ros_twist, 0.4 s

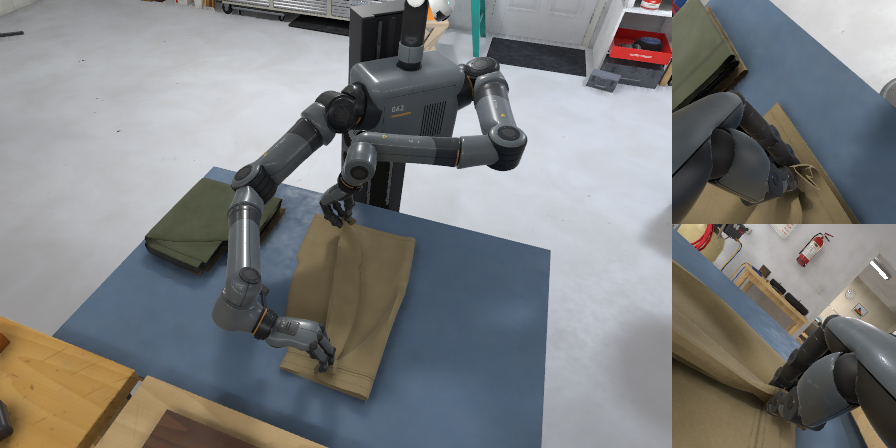R 595 -453 834, 33 36 -87, 50 71 49, 1, tips 16 35 124, 24 53 126, 6 53 126, -13 48 121. L 222 -255 844, 18 20 -96, 69 68 27, 0, tips 14 -37 124, 24 -50 125, 6 -53 125, -13 -48 121. Base. Camera 1059 -613 1701, -67 27 -70, 37 93 0

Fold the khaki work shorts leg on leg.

right_twist: {linear: {x: -0.008, y: -0.010, z: -0.010}, angular: {x: 0.02, y: 0.00, z: 0.00}}
right_gripper: {position: 0.000}
right_thumb: {thumb_x: 0.000, thumb_y: 0.000, thumb_z: 0.000}
right_index: {index_x: 0.000, index_y: 0.000, index_z: 0.000}
right_middle: {middle_x: 0.000, middle_y: 0.000, middle_z: 0.000}
right_ring: {ring_x: 0.000, ring_y: 0.000, ring_z: 0.000}
left_twist: {linear: {x: -0.016, y: -0.014, z: -0.021}, angular: {x: 0.00, y: -0.02, z: 0.00}}
left_gripper: {position: 0.000}
left_thumb: {thumb_x: 0.000, thumb_y: 0.000, thumb_z: 0.000}
left_index: {index_x: 0.000, index_y: 0.000, index_z: 0.000}
left_middle: {middle_x: 0.000, middle_y: 0.000, middle_z: 0.000}
left_ring: {ring_x: 0.000, ring_y: 0.000, ring_z: 0.000}
cmd_vel: {linear: {x: 0.000, y: 0.000}, angular: {z: 0.000}}
